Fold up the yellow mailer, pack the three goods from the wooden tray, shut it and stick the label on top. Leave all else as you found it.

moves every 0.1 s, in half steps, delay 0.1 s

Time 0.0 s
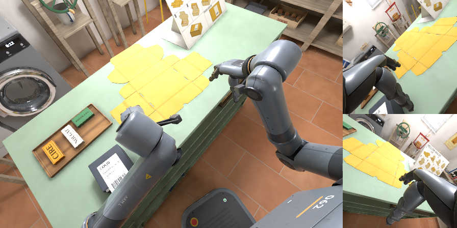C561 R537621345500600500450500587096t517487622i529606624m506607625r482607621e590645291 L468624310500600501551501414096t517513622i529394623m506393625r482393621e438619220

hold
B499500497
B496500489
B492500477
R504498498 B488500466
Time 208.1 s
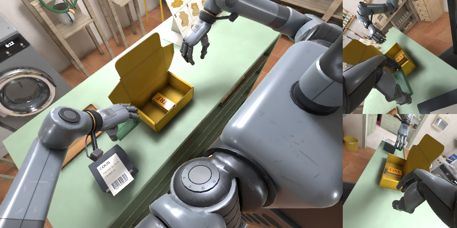C561 R515625387506599487411500454034t517521624i526572625m506572625r485572621e615608395 L453629314492599507432500427080t517501624i528405625m506404625r484410621e452559213

L570500579e453520570
L570500579e456518578
L570500579
L568502579
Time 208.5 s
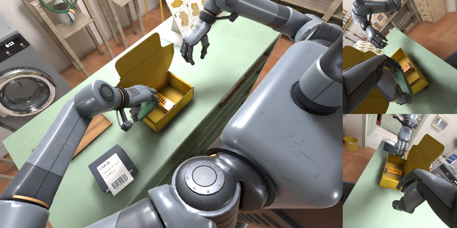C561 R515625387506599487411500454034t517521624i526572625m506572625r485572621e615608395 L469629332492599507432500427080t517501624i528405625m506404625r484410621e441564228

L563518573500498500500
L554536562
L531562535
L509580511
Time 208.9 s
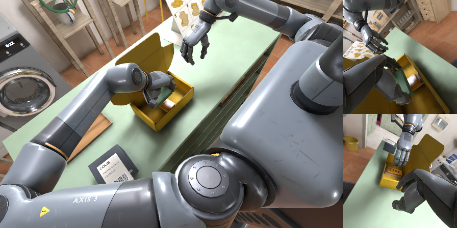C561 R515625387506599487411500454034t517521624i526572625m506572625r485572621e615608395 L483633348492599506432499426080t517501624i528405625m506404625r484410621e435568249

L498568496
L498542496
L498518498
Li499516501r499502500
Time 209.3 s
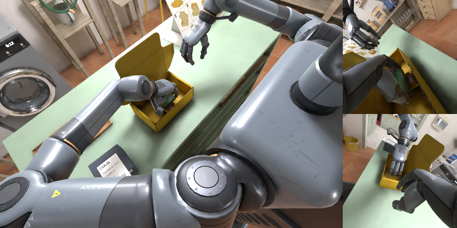C561 R515625387506599487411500454034t517521624i526572625m506572625r485572621e615608395 L484646349492599507432500426080t517501624i528405625m506405625r484410621e435574253

hold
hold
Lt501481501i499512501m500507500r499502500
Lt500494501i500504501m500502500r500501500
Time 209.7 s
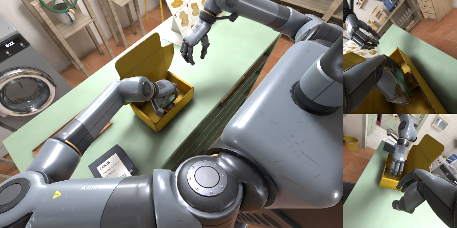C561 R515625387506599487411500454034t517521624i526572625m506572625r485572621e615608395 L484646349492599508432501426080t517501624i528405625m506405625r484410620e435574253

Lt500501500i500499500m500499500r500499500
Lt500501500i500499500
Lt500501500i500498500m500498500r500497501
Lt500502500i500498500m500498500r500497501
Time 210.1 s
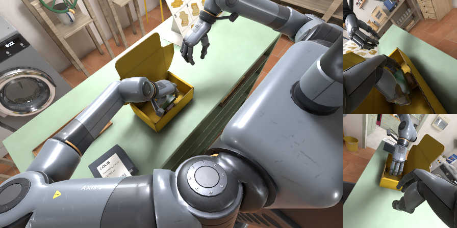C561 R515625387506599487411500454034t517521624i526572625m506572625r485572621e615608395 L484647349492599508432501426083t517503624i528404625m506403625r484410620e435575253

Lt500505500i501494500m500494500r499492500
Lt500509499m500490500r498482499
L500500500i501495499r498482499
Li500497499m500496500r499490499
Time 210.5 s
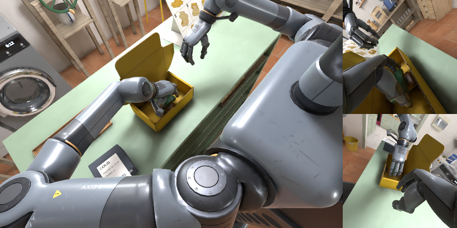C561 R515625387506599487411500454034t517521624i526572625m506572625r485572621e615608395 L484647349492599508432500426096t517509623i529397624m506397625r483400621e435575253

Lr500500501
Lr500503501
Lr500503501
hold
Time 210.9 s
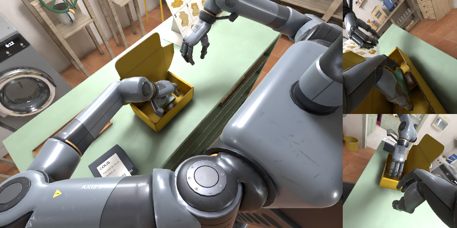C561 R515625387506599487411500454034t517521624i526572625m506572625r485572621e615608395 L484647349492599507432500426096t517513622i529395624m506392625r482391621e435575253

hold
L502482498
L502460498
L503436494
L499422488t500498501i500503501m500503500r500503500
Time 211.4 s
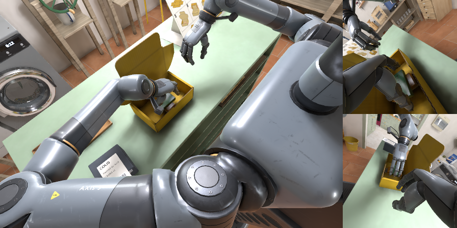C561 R515625387506599487411500454034t517521624i526572625m506572625r485572621e615608395 L484643349492599507432500426096t517513622i529394624m506392625r482393621e435573252

L485424472496494496500t500492502i499508501m500509500r501509500
L470434455495484491500t500489502i499512501m500512500r501511500
L458450439493478489500t500487501i499511500m500512500r501511500
L454466435491476487500m500512500r501511500
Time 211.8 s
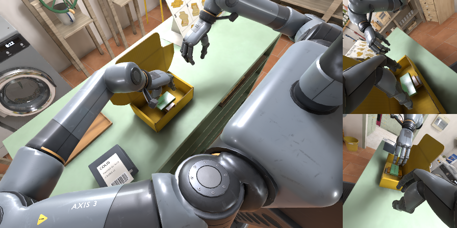C561 R515625388506599487411500454034t517521624i526572625m506572625r485572621e615608395 L481627343494600505437501423089t517507623i528403626m506401625r483401621e437565242

L470484459493484491500i499506499m500511500r501511500
L489496487i500503500m500505500r500504500
Lt500497498i500504500m500503500r500503500
Lt500502500i500501500m500502500
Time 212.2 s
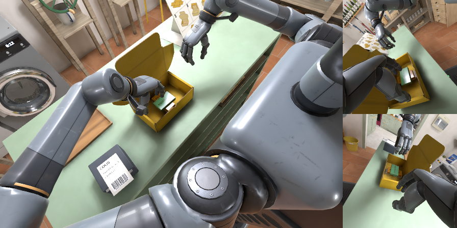C561 R515624387506599487411500454034t517521624i526572625m506572625r485572621e615608395 L474622333500600501446501416067t517497624i527412625m506414625r484413621e441562230

Lt500493501i500506500m500504500r500502500
Lt500496500i500502500m500501500
L500500498t500498500
Lt500500499
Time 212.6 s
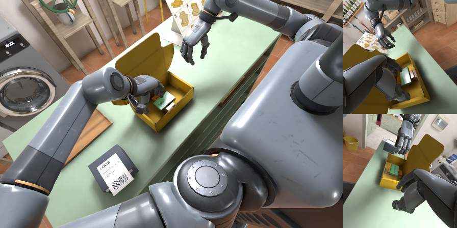C561 R515625387506599487411500454034t517521624i526572625m506572625r485572621e615608395 L474622334500600500446500416060t517492624i527416625m506416625r484415621e441562231

L500500500t500498500i500502500m500501500
Lt500489499i500507499m500503499
Lt500499500i500500499m500499500
Li500497500
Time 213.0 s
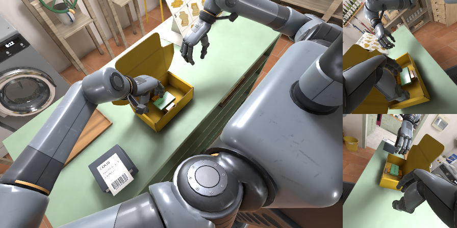C561 R515625387506599487411500454034t517521624i526572625m506572625r485572621e615608395 L474622334500600500446500416055t517489624i527418625m506417625r484415621e441562230

Lt500505500 B496500500
B486500500
B472500500
B459500501
